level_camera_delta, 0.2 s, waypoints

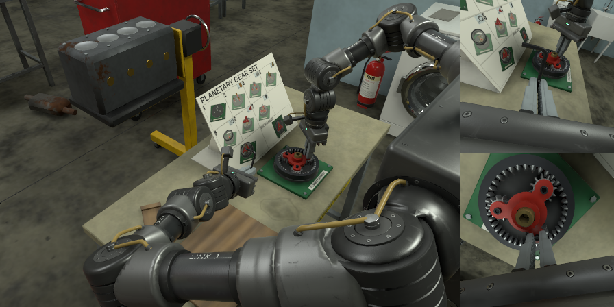R 268 752 905, 0 100 0, -21 0 98, 8. L 62 678 736, 49 38 79, 85 0 -53, 5. Base. Camera 821, 1 64 77, 100 -1 0

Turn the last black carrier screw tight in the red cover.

R500500500500555500492 L500500500500500500495 B500500500
